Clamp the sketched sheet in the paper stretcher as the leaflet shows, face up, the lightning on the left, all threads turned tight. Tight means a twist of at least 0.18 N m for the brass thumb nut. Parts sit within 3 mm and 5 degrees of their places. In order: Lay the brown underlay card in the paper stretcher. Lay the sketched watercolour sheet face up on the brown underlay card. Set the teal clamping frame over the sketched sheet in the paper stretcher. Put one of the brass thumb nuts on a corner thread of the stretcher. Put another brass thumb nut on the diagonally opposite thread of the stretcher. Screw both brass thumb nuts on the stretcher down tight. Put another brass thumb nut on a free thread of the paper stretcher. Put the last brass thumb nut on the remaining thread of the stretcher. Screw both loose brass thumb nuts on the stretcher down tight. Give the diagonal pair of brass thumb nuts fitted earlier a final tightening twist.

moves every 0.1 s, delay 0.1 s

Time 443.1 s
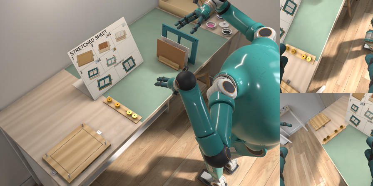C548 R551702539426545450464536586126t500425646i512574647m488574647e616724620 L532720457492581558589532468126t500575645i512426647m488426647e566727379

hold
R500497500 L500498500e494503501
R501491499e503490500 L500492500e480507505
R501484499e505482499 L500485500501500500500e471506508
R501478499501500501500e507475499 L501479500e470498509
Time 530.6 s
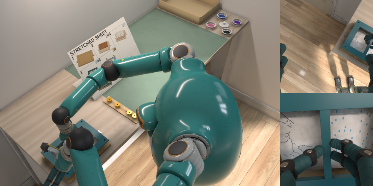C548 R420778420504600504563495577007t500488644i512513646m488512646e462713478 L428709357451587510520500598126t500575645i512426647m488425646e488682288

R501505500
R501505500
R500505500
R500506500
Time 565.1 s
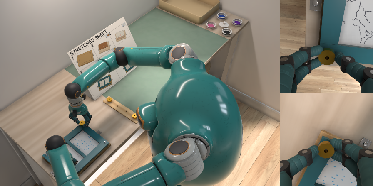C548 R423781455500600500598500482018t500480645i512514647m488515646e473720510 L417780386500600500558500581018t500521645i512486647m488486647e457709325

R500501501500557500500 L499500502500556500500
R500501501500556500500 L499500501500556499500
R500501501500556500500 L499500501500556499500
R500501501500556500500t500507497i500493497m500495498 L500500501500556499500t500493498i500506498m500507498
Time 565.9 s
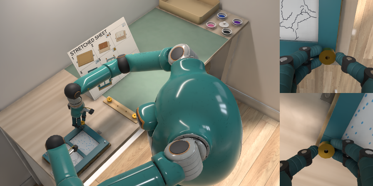C548 R423781455500600500476500403019t500479645i512515647m488516646e475729507 L417780387500600500578500437020t500522646i512485647m488486647e456705326

R500501500500448500500t500496500i500504500m500504500 L500500500501448501500t500504500i500496500m500496500
R500500500500444500500t500498500 L500500500501444501500t500503500i500496500
R500498500500443500500t500501500 L500500500501444501500t500499500i500494500m500494500
R499499500500444500500t500501500i500504500m500503500 L500500500501444501500
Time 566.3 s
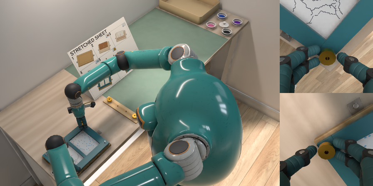C548 R423781455500600500546500411027t500476645i512519647m488520646e474726509 L417780387500600500600500505028t500527646i512481647m488481647e456707326

R500500499500444500500 L500500500500444500500
R500500500500444500500 L500501500500443500500
R500500500500444500500 L500500500501443501500
R500500500500444500500t500499500 L500500501501444501500
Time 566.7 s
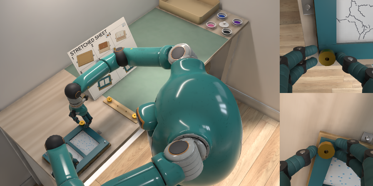C548 R423781455500600500594500465029t500477645i512522647m488522646e473721510 L417780387500600500571500571030t500524646i512477647m488477647e457709326

R500500500500444500500 L501500500500445501500
R500499500500444500500 L501500500500444501500
R500499500500445500500 L500500500501444501500
R500500500500444500500 L500501501501444501500
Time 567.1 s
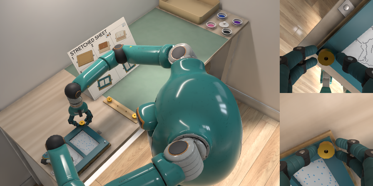C548 R423781455500600500589500545030t500476645i512523647m488523646e472717511 L417780386500600500496500600030t500524646i512477647m488477647e457711326

R500500500500444500500 L500500500500445500500
R499500500500444500500 L500500500500444500500
R500500500501444500500 L499500500501443501500
R500500500500445500500 L500501500501445501500
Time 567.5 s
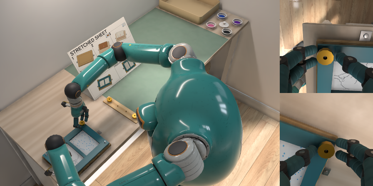C548 R423781455500600500516500599030t500476645i512523647m488523646e471714511 L417780387500600500417500555030t500524646i512477647m488477647e458713326

R500500500500444500500 L501500500500444501500
R499499500500444500500 L500500500500444501500
R500500500500444500500 L500500501501444501500
R500500500500444500500 L500501500501444500500
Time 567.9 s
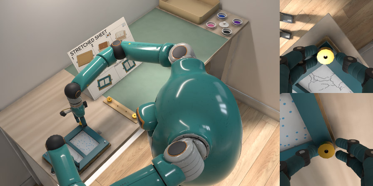C548 R423781455500600500438500578030t500476645i512523647m488523646e470711511 L417780387499600500403499476030t500524646i512477647m488477647e459716326

R500500500501444500500 L500500500500444500500
R500500500500443500500t500503500i500495499m500496500 L500500500500443500500t500496500i500504500m500505500
R500500500500444500500t500504500i500494499m500495500 L500500500500444501500t500495500i500505500
R500500500500444500500 L500500500501444501500t500495500i500505500m500506500
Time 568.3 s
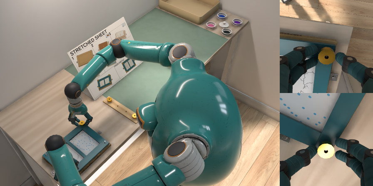C548 R423781455500600500401500517029t500476645i512522647m488522646e470709512 L417780387500600500444500417029t500524646i512478647m488478647e460720327

R500500500501444500500t500499500i500495500m500495500 L500500500501444501500t500499500i500505500m500506500
R500500500501448500500t500499500i500496500m500495500 L501500500500448500500i500505500m500506500
R500500500500467500500i500501500m500495500 L501500501500467500500i500505500m500506500
R500500500500488500500i500499500m500499500 L501501501500488500500t500498499i500501499m500501499
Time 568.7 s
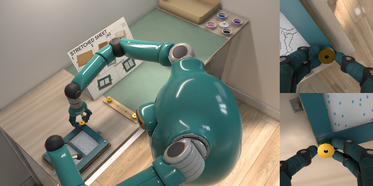C548 R423781455500600501424500435022t500477645i512516647m488516647e469707511 L417780386500600500528500404021t500522646i512483647m488485647e461724327

Rt500505499i500497499m500498499 Lt500493498i500503499m500503499
Rt500509498i500493498m500495498 Lt500488496i500505498m500505497
Rt500506498i500496498m500497498 Lt500486495i500508497m500508497
Rt500506498i500495498m500496498 L501500501t500487496
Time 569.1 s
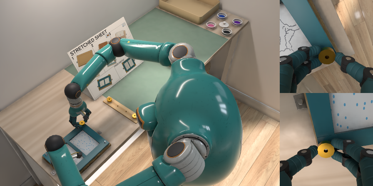C548 R423781455500600501427500431019t500479645i512516646m488515646e469706511 L417780386500600500533500405019t500521646i512484647m488486647e461724328

R500500500499513500500m500495498 L501500501500513500500t500488496
R500500500499535500500 L501500501500535500500
R500500500500550500500t500506498 L501500501500552499500
R500500499500554500500 L501500501500556499500
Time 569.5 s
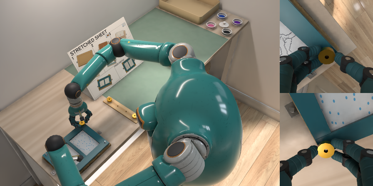C548 R423781455500600500409500459019t500479645i512515646m488515646e470707512 L417780386500600500500500400018t500520645i512484646m488486646e461723327

R500500499500556500500 L501500500500557499500
R500500499499556500500t500508497i500494498m500494498e502508500 L501500500499557499500
R500500499499556500500t500509497i500493498m500493498 L500500500499557499500
R500500499500556500500 L500500499500557500500
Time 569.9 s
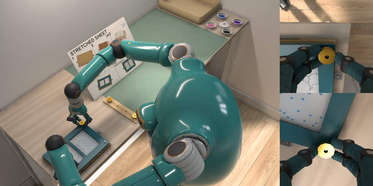C548 R423781455500600500408500540018t500479645i512515646m488515646e470709511 L417780387500600500425500433018t500520645i512484646m488486646e459719327

R500500499500556500500t500509497 L500500499500556500500
R500500499500556500500 L499500499499555499500
R500500500500556501500m500492497 L499500499499556499500
R499500500500556501500 L499500499500556500500
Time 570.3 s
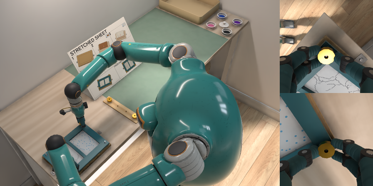C548 R423781455500600500468500595018t500480645i512515646m488515646e471712511 L417780387500600500401500511018t500520645i512483647m488486646e458716326

R499500500500556500500 L498500499500556500500
R499500500500556500500t500508498m500493498 L498500499499556500500
R499500500500556500500t500509497e503510499 L498500499499556500500
R499500500500556500500 L497500499500556499500
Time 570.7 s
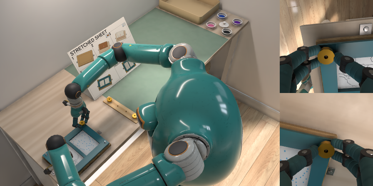C548 R423781455500600501548500588018t500480645i512515646m488515646e471714511 L418780387500600500441500581018t500519645i512483647m488485647e458713326

R499501500500556500500t500507498i500494498m500494498 L497500499500556499500
R499501500500556500500t500508497i500493497m500493497 L497500500500556500500
R499500500500556500500t500509497 L497500500500556500500
R500501501500557500500 L497500500500556500500
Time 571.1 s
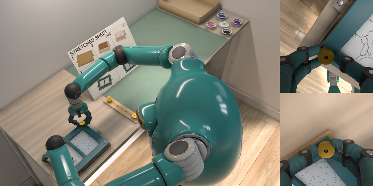C548 R423781455500600500597500524018t500480645i512515646m488515646e472718510 L418780386501600500520500598018t500519645i512483647m488485647e457710326

R500501501500556500500i500493498 L497500501500556500500
R500500501500555500500 L497500501500556500500
R500501501500556500500t500507497i500494498m500494498 L497500501500557500500
R500501501500556500500t500508497m500493498 L497500502500556500500
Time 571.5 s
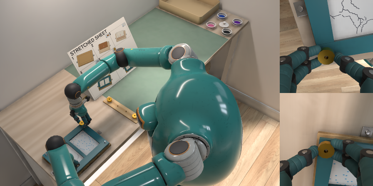C548 R423781455500600500583500444018t500480645i512515646m488515646e473722510 L417780386500600500586500551018t500520645i512483646m488486647e457708326

R500501501500556500500t500509497i500493498e504513496 L498500502500556500500
R500501501500556500500 L498500502500556500500
R501501501500557500500t500504499i500496499m500496499 L499500502500557499500t500495499i500505499m500504499
R501501500500556500500t500499500i500499500m500499500 L499500502499557499500t500499500i500500501m500499500
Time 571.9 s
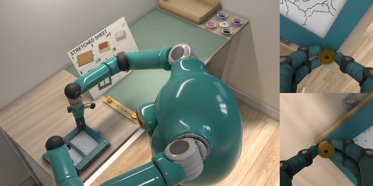C548 R423781455500600500514500401018t500480645i512515646m488515646e475727508 L417780386500600500596500471018t500520645i512483646m488486646e456706326

Rt500498500i500501500m500501500 L499500502500531500500t500501500i500498500m500498500
R501501501500488500500t500497500i500503500m500503500 L500500502500487500500t500502500i500497500m500497500
R500500501500455500500t500497500i500504500m500503500 L500500501500456501500t500503499i500496499m500496500
R500500500500444500500t500498500 L500500501501445501500i500496500
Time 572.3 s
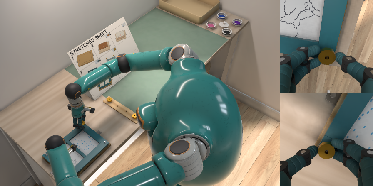C548 R423781455500600500496500400023t500477645i512517646m488517646e475729508 L417780387500600500589500455024t500523646i512481647m488483647e456705326

R500500500500444500500t500501500 L500500500501444501500t500502500
R500499499500444500500i500502500m500501500 L500500499500444501500t500499500i500498500m500495500
R500500500500444500500t500501500i500503500m500504500 L500500500500444501500t500499500
R499500500500444500500i500503500 L500500501501444501500t500499500i500499500
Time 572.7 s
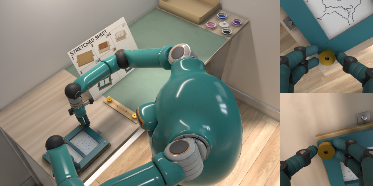C548 R423781455500600500564500423025t500477645i512519646m488519647e474724510 L417780387500600500597500525028t500525645i512478647m488481647e456707326

R500500500500444500500t500499500 L500500500501444501500
R500499500500445500500 L500500500501445501500
R500499500500445500500i500501500 L500500500501444501500
R499500500500444500500 L500501500500444500500
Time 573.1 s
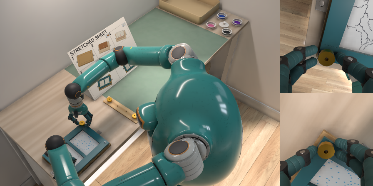C548 R423781455500600500600500506029t500476645i512522646m488523647e473719511 L417780387500600500537500593029t500524645i512478647m488477647e457709326

R500500500500443500500 L500500500500444500500
R500500500500444500500 L500500500500444501500
R500499500500444500500 L500500500501444501500
R500500500500444500500 L500500500501444501500
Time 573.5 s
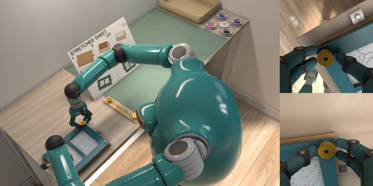C548 R423781455500600500562500578029t500476645i512523646m488523647e472716511 L417780387500600500456500590029t500524645i512478647m488477647e457712326

R500500500500444500500 L500500500500444501500
R500500500500444500500 L500500501500444501500
R500500500500445500500 L500501500500444500500
R500500500500444500500 L500500500501444500500
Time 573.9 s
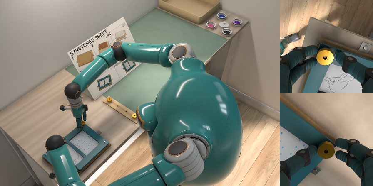C548 R423782455500600500483500599029t500476645i512523646m488523647e471713511 L417780387500600500404500527029t500524645i512478647m488477647e458714326

R500500500500444500500 L500500500501445501500
R500500500500445500500 L501500500500445501500
R500500500500444500500 L501500500500444501500
R500500500500444500500 L500500501500444501500
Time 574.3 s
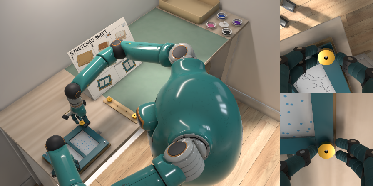C548 R423782455500600500422500563029t500476645i512523646m488523647e470710511 L417780387500600500410500456029t500524645i512478647m488477647e459718326

R499500500500444500500t500504500i500495500m500495500 L500501500501444500500t500495500i500505500m500505500
R500500500500444500500 L500500500501444501500
R500500500500444500500m500495500 L500499500500443501500t500495500i500505500m500505500
R500500500500444500500t500499500i500495500m500495500 L500500501500444500500t500501500i500505500m500506500
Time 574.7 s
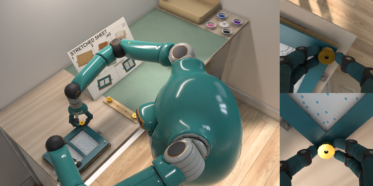C548 R423781455500600500403500474024t500478645i512519646m488519647e470708511 L417780386500600500482500402023t500521646i512481647m488481647e460721327

R499500500500456500500t500498500i500495500m500495500 L500500501501456500500i500501500m500505500
R499500500500478500500m500495500 L501501501500478500500m500505500
Rt500501500i500499500m500499500 Li500499500m500506500
R501500500t500505499i500497499m500498499 L500500500t500496499i500502499m500502499
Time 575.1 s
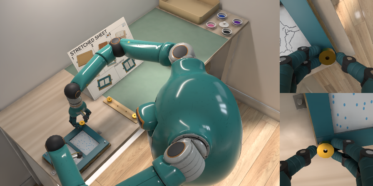C548 R423781455500600500427500431022t500477645i512516647m488515647e469707511 L417780387500600500532500405022t500523646i512483647m488485647e461724328

Rt500509498i500494498m500495498 Lt500492498i500505499m500504498
Rt500511497i500492497m500492497 Lt500488496i500508498m500506497
Ri500492497 Lt500488496i500507498m500507497
R501499499t500510497i500491497m500490497 Li500507498m500508497
Rt500507498i500493498m500493498 Lt500491497i500506498m500507497
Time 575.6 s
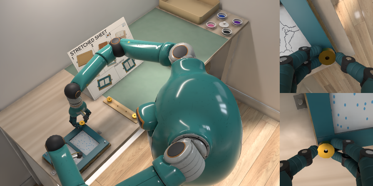C548 R423782455500600500428500431018t500479645i512515646m488514647e469707511 L417780387500600499532499405019t500522646i512485646m488486647e461724328

Li500505498m500506498
Rt500508497i500492497m500492497
Rt500510497i500491497m500491497
R501499499500504500500t500510496m500491496 L500499500500504500500
R501499499500523500500 L500500500500523500500
R501499499500544500500 L500500500500544500500
R501499499500554500500 L500500500500554500500
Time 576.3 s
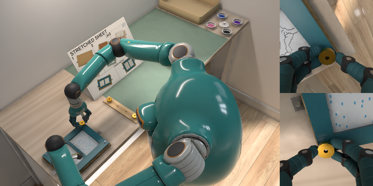C548 R423781455500600500419500442018t500480645i512515647m488514647e469707511 L417780387500600500518500402019t500522645i512485646m488486647e461723327

R501499499500556500500 L500500500500556499500
R500499499499557500500 L500500500499556499500i500507498m500506498
R500499499499557500500 L500500499499555499500t500490497i500508497m500507497
R500499499500557500500e502508500 L500500499500556500500i500509497
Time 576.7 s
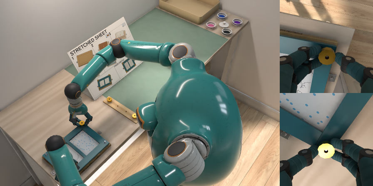C548 R423782455500600501400500508018t500480645i512515647m488514647e470709511 L417780387500600500449500414019t500521645i512484646m488486646e460720327

R500500499500556500500 L499500499500556500500t500490497i500510497m500508497
R500499499500557500500 L499500499499557499500
R500499499500556500500 L499500499499556499500
R500500499500555500500 L499500499500555500500i500511496
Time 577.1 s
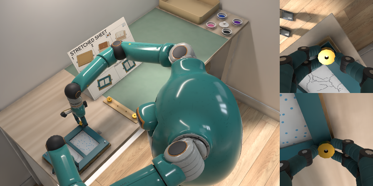C548 R423782455500600500440500580018t500480645i512515647m488514646e471712511 L417780387500600500402500480018t500520645i512484646m488486646e459716326

R500500499500556501500 L498500499500555500500
R499500499500557501500 L498500499499556500500
R499500499499556500500 L498500500499556500500
R499500499499556500500 L498500500500556499500
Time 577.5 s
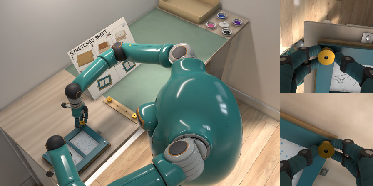C548 R423782455500600501529499596018t500480645i512515647m488514646e471714511 L417780387500600500426500567018t500520645i512484647m488486647e458713326

R499500500500556500500 L497500500500556499500
R499500500500556500500 L497500500500556500500
R499500500500557500500e503511498 L497500500500557500500
R499500500500556500500 L497500501500556500500
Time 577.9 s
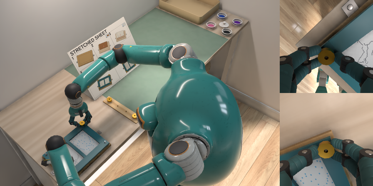C548 R423782455500600500585500552018t500480645i512515647m488514646e472717511 L417780386501600500489500599018t500520645i512484647m488486647e457710326

R500500500500556500500 L497500501500556500500
R500500500500556500500t500509498m500492498 L498500501500556500500
R500500501500556500500t500510497 L498500502499556499500
R500500501500557500500t500507498i500494498m500494499 L498500502499557499500
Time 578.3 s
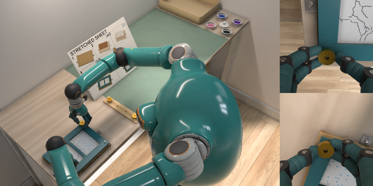C548 R423782455500600500593500462018t500479645i512514647m488514646e473721510 L417780386500600500573500568018t500521645i512484646m488486646e457708325

R500501501500556500500t500509497i500493497m500494497 L499500502500556499500
R500501501500556500500m500492497 L499500502500556500500
R500501501500556500500t500508498i500494498m500494498 L499500502500556500500t500492497i500507497m500505498
R501501501500556500500t500503499i500498499m500498499 L500500502500556499500t500497499i500502499m500502499
